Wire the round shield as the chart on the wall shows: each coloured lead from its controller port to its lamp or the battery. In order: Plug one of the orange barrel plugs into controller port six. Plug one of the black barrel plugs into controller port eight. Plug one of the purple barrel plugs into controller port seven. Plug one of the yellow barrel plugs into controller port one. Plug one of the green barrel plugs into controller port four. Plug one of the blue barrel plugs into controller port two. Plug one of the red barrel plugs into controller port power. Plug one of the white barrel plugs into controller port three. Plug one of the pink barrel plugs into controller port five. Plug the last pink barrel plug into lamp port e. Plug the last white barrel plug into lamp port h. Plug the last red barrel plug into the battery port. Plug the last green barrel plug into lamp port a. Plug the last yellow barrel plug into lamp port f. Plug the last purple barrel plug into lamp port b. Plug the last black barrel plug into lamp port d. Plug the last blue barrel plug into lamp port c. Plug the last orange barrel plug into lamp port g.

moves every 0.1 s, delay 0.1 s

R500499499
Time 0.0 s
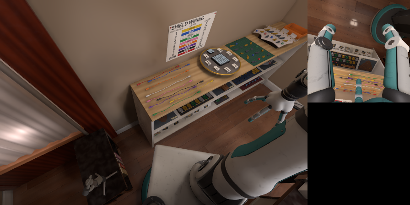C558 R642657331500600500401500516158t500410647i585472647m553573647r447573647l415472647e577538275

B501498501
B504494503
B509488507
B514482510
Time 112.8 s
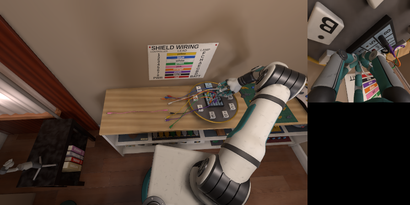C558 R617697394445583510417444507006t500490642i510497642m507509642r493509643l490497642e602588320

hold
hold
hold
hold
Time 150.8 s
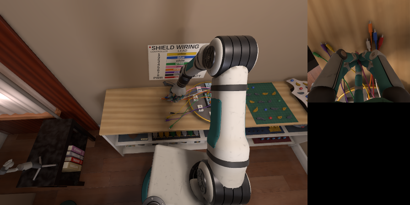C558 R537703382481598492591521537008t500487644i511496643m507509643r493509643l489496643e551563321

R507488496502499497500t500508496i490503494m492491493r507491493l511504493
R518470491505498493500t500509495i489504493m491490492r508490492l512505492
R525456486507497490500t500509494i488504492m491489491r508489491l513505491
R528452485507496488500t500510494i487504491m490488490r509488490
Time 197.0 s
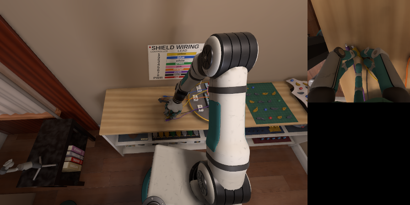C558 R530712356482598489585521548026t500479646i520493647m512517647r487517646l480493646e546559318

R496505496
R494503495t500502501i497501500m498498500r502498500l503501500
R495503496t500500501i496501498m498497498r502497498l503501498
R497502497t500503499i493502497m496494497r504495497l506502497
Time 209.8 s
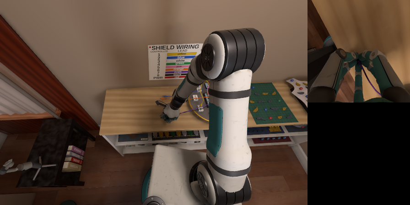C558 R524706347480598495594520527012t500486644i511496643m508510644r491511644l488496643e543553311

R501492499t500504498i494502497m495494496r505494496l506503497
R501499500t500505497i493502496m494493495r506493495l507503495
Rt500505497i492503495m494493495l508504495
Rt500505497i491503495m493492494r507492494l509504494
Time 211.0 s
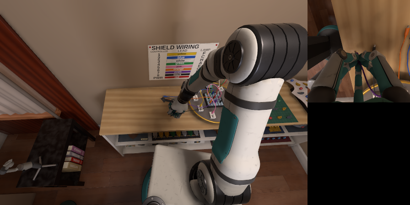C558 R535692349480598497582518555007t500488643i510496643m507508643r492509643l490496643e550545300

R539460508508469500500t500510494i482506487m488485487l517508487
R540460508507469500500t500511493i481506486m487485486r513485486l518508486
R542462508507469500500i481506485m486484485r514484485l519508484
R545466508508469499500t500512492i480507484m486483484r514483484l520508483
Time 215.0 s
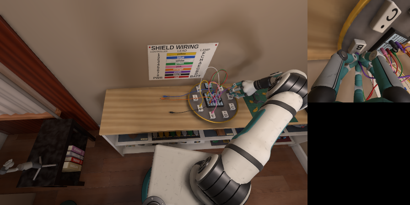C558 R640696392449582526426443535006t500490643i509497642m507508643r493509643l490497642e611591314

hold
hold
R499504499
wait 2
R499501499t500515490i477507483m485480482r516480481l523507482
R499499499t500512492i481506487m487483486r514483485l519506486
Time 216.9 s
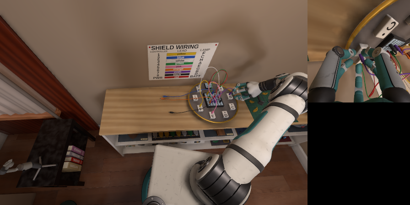C558 R648695387449582526426443535032t500475647i523493647m514519647r486519647l477493647e614593311

R515497491
R504499496
hold
hold
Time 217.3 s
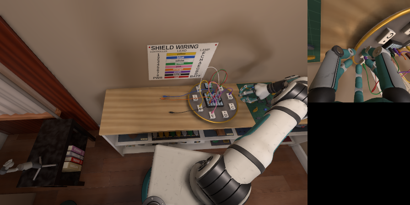C558 R655695384449582526426443535035t500474647i524492647m515520647r485520647l476492647e617597309

hold
hold
R498498500
R497498500
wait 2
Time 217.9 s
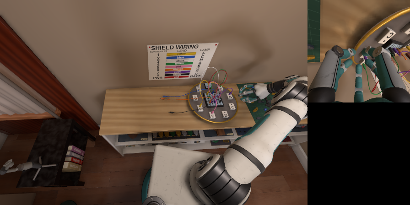C558 R655695384449582526426443535035t500474647i524492647m515521647r485520647l476492647e617596309

hold
R499474499498500496500
R498449499496500492500
R497437500495500489500
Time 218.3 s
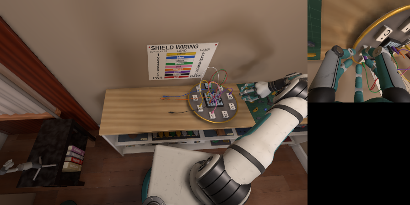C558 R654688384452584525424446536035t500474647i524492647m515521647r485521647l476492647e616593308

R497440500494500490500
R498440500494500490500
R496443499494501491500
R483451497493507493500
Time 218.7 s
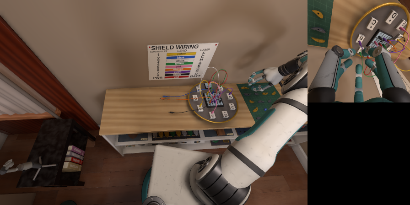C558 R654662384466592518417462541035t500474647i524492647m515521647r485521647l476492647e607574306

R467463494491515496500t500501500m500499500r500499500
R453479491490523499500
R445493490491527502500t500502499i498501499m499498499r501499499l502501499
R442500489491529503500t500501500i499500500m499499500r501499500l501501500
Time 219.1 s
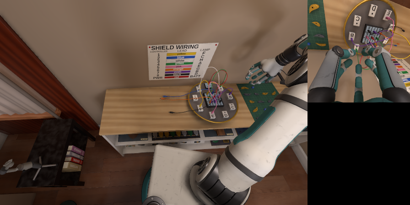C558 R639650381475596513430472565034t500475647i524492647m515520647r485520647l476492647e594558301

R443501488491529504500
R443501488491529504500t500501500i499500500l501500500
R443501489491529503500m499499500
R443501489491530503500t500501500r501499500l501500500
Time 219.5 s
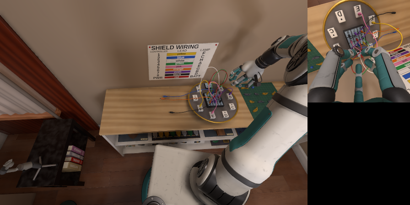C558 R615650377475596511466480592032t500476647i523492647m514519647r486519647l477493647e580547294

R443501489491530503500
R443500488491529503500t500501500i499501500l501501500
R443500488491529503500t500502500i498501500m500499500r501499500l501501500
R443501488491530503500
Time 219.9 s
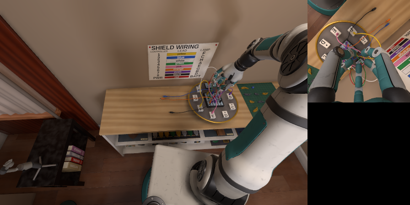C558 R590651372477597509510493599029t500477647i522493647m513518647r487518647l478493647e569540287

R444501489492530503500m499499500r501499500l502500500
R445503489492530502500
R448507489492530502500l501500500
R458521491492530502500
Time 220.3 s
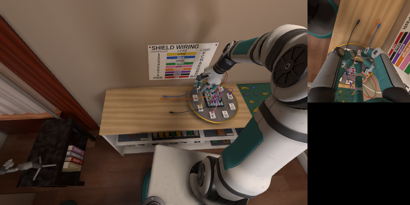C558 R565653368478597507552505585027t500479647i520493647m513517647r488517647l480493647e560536281

R470536493492530503500
R479545495492529503500
R484546497493527502500
R486546497494526501500
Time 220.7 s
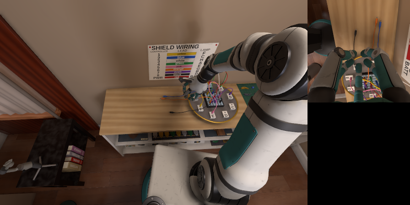C558 R553669365478597505583516553027t500479647i520493647m512517647r488517647l480493647e557538286

R486546496494526501500
R485547495494526501500
R485547495494526500500
R485546496494525500500
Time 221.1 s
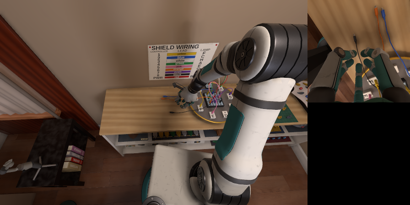C558 R546690364479598503597520516027t500479647i520493647m512517647r488517647l480493647e556545300

R487542496495524501500
R492526497497515501500
R498508498
hold
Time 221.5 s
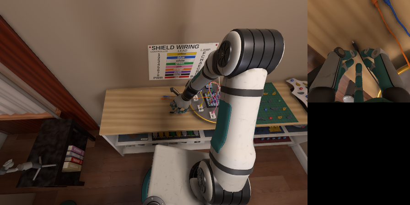C558 R541704363480598502597521487027t500479647i520493647m512517647r488517647l480493647e554553312

hold
hold
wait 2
R502499499
hold
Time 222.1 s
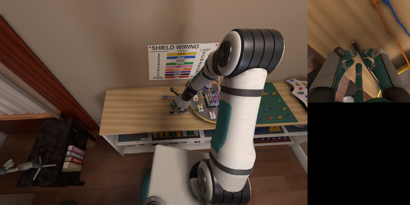C558 R541704363479598503597521488027t500479647i520493647m512517647r488517647l480493647e554554312

hold
hold
R492515499500506500500
R485530499500512500500
R488530499500509499500
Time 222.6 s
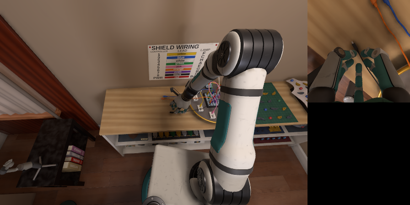C558 R540707363480598503597521484027t500479647i520493647m512517647r488517647l480493647e553555314

R496519499
R496508499
R494502500t500501501i498501500m499498500r501498500l502501500
R494502500t500499500i497501499m498497499r502497499l503501499
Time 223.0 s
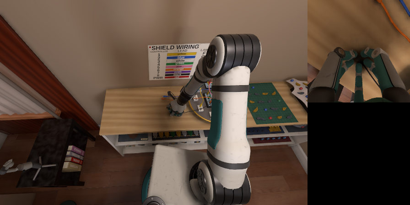C558 R536716363481598505595520477025t500481646i520493647m512517647r488517647l480493647e550561319

R496502500t500501500i494502497m496494497r504494497l507502497
R497502500t500502500i493502497m496494497r504494497l507502497
R497501499t500502500l506502497
Rr503496498
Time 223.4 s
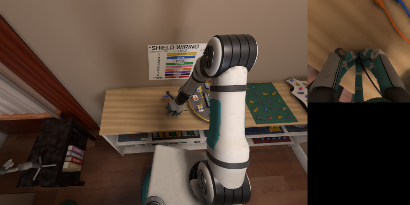C558 R534716364481598505595520477016t500484644i515495645m509513645r490514645l485495645e549561320

hold
Rm497496498l501501500
hold
Ri499500499m496495497r503495497l501501499
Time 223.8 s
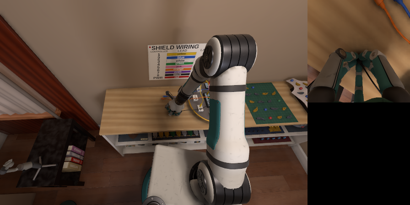C558 R534716364481598505595520477016t500485644i512496644m510513645r491514645l487496644e549561320

R500499499
R500496499
R500489498t500501500r503495497l502501499
R500481498t500503498i498501499r504495497l503501499
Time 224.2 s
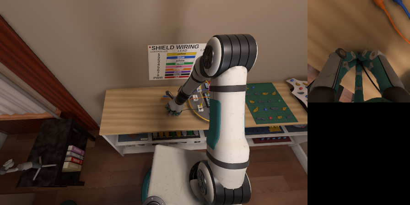C558 R534715364481598505595520477015t500484645i512496643m509512645r491513645l487496644e549561319

R501471499t500504498i496502498m496495497r504495497l506501498
R501467499t500504498i494502498m495494496r505494497l507502497
R501477499t500504498i493503497m495493495r505494496l507503496
Rt500505498i492503496m494493495r506493495l508504495
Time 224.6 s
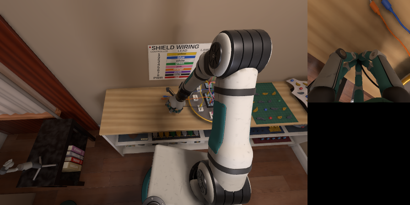C558 R534705364481598505595520477011t500486644i511496643m508510644r492510644l488496644e549553312

Rt500505497i491504494m493492494r506492494l509504494
Rt500506497m493491493r507491493l510504493
R503496499501498500500i489504493m492491493l511504493
R515481497504485500500t500507496i489504492m491490492r508490492l512505492
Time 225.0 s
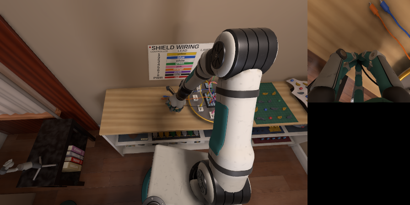C558 R534703364481598505595520477009t500487644i511496643m508510644r492510644l489496643e549552311

R527464495507471498500i487505491m491489491r509489491l513505491
R533456495509464498500t500508496m490488491r510488491l514506491
R534456494509463497500t500509495i486505490m490487490r510488490l515506489
R534456495509463497500i485506489m489487489r511487489l516506489
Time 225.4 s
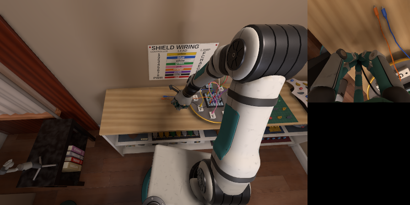C558 R543690363480598507597519513009t500487644i510496643m508509643r492509643l489496643e554545300

R534457494509463497500t500510494i484506488m489486488r511486488l517507488
R537460494509463496500i483506487m488485487r512485487l518507487
R540464494509463496500t500511493i482507486m487485486r513485486l519507486
R545470494509463496500t500512493i481507486m487484486r513484486l520507485
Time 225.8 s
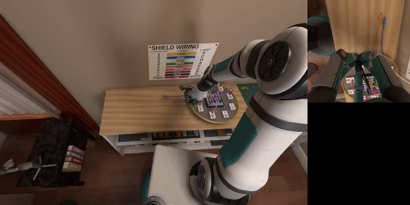C558 R558672361480598510576508565008t500487644i510496643m508509643r493509643l489497643e558537285

R549475493509463495500t500512492i480507485m486483485r514483485l521508484
R551478492509463495500t500513492i479508484m486483484r514483484l522508483
R551479492509463495500t500513491i478508483m485482483r515482483l522508482
R552482494509464494500t500514491i477508482m484481482r516481482l523509481
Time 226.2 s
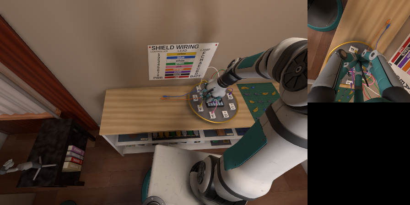C558 R578661358480597513530494595008t500488643i510496642m508509643r493509643l489497643e562535277

R553486495509464494500t500515490i477508481m484481481r516480481l524509480
R554492496509464494500i476509480m483480480r517480480l525509479
R554498496509464494500t500516489i475509478m483479479r517479479l526509478
R554504497510464494500
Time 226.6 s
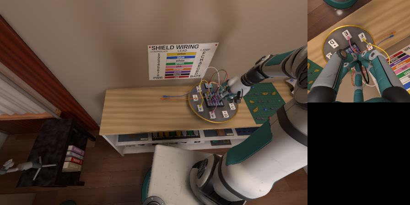C558 R600655356480597516476480595007t500488643i510496642m507509643r493509643l489497643e567536276

R551512497511467496500
R534530497512478501500
R516547498512490506500
R505554498511497509500
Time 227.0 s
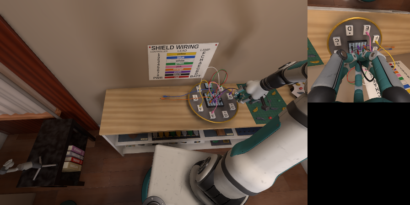C558 R620661355475594521437467570007t500488643i510496642m508509643r493509643l489497643e580541283

R501553498510500509500
R500549498507501507500
R499542499504500504500
R499524499i474509478m482480479r518479478l526510477
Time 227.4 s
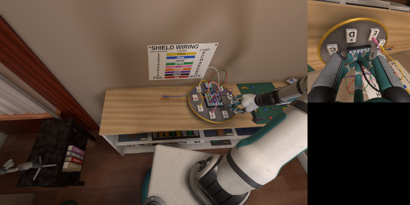C558 R621684355462587533441450563007t500488643i510496642m508509643r493509643l489497643e595552291

R499507499
hold
R499499499
hold
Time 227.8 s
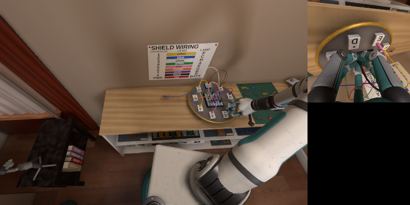C558 R621690355461586534441449562007t500488643i510496642m507509643r493509643l489497643e598556293

hold
R499499499
R498499499
hold
Rt500515490
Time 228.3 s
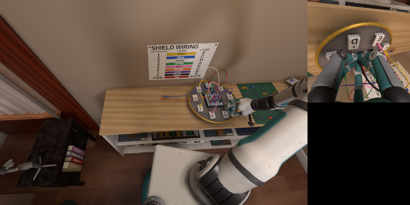C558 R621690355461586534441449562007t500488643i510496642m507509643r493509643l489497643e598556293

hold
hold
R499506500495500497500
R499511500490499495500
R499511501492499496500i474510477m481481479r519480478
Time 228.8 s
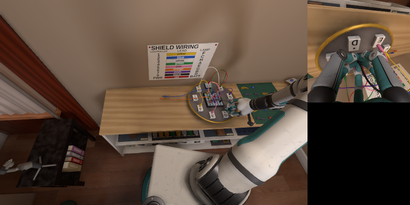C558 R621692355463588529439453565007t500488643i510496642m507509643r493509643l489497643e598556294

R499508500t500518488i475508480m483478479r517478479l526508479
R499507499
R499507499
R499509500
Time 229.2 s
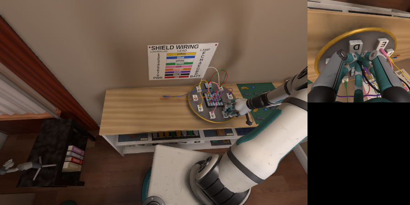C558 R621696355465590525438458566007t500489643i510497642m508509643r493509643l490497643e598558297

R499510500
R499509500
R499507500
hold
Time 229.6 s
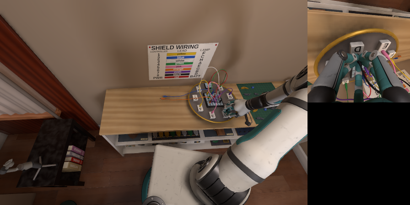C558 R621698356465590525438458566007t500489643i510497642m508509643r493509643l490497642e599559299

hold
R499506500
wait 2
R499503500t500512492i481506487m486482485r513482485l520506486
R499501500t500509494i484505490m488485488r511485488l516505489
R499501500t500505497i490503494m492490493r508490493l511503494
Rt500497501i501500500m499500499r501500499l500499500
Rt500492503i509497504m504507503r496507503l492497503
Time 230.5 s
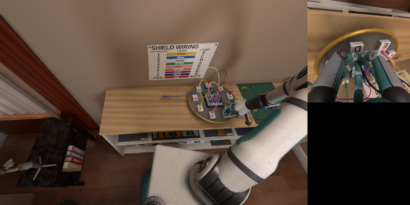C558 R621698355465591525438458566008t500488643i510497643m508509644r493509644l489497643e599559298

Rt500491503i510497504m504508503r495508503l490497503
R499501499t500492503i510497504m504508503r494508503l490497503
R500499498i504499502m502504502r497504502l495498502
R503498495t500493502i503499500m502503500r498503500l497499500
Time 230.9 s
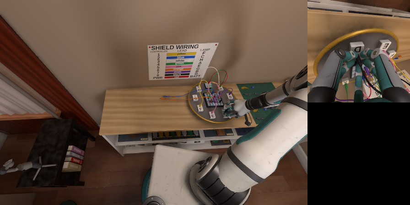C558 R620698355465590525438458566023t500482645i519494646m512516646r488516646l481494646e599559298

R508497490t500493502i501500500m501501500r499501500
R516495483t500491502i503499500m502502500r498502500l497499500
R521495477i501499500m501501500r499501500l499500500
R523495475t500497500i502499500m502502500r499502500l498499500
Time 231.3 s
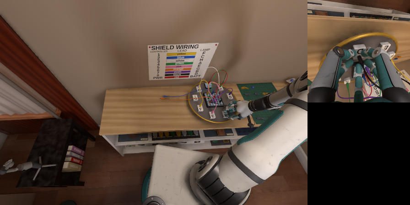C558 R624697351465590525438458566031t500475647i522493647m513519647r486519647l478493646e600559296

R521496477t500501499
R513497486t500502499
R504499495500500500500i501500500
Rt500501500
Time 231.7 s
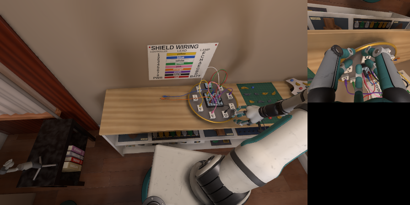C558 R633696343465590525438458566035t500473647i524492647m515520647r485520647l476492646e604558291

hold
R499495499
R499474499498500497500
R499452499496500494500
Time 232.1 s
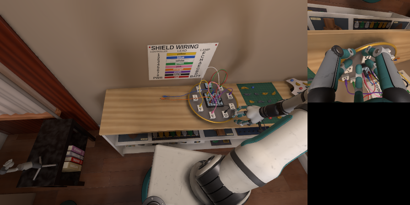C558 R633695343465590525438458566035t500474647i524492647m515521647r485521647l476492646e603558290

R498441500495500493500
R497441500495500494500
R498441500495500494500
R497443501495501494500
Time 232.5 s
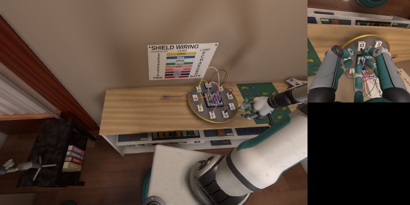C558 R633673343474595519435468569035t500474647i524492647m515521647r485521647l476492646e589546283

R487450507494506496500
R474461514493513498500t500501500i499500500m499499500r500499500l501500500
R461479521493519501500
R453494526494524503500t500502500r501499500
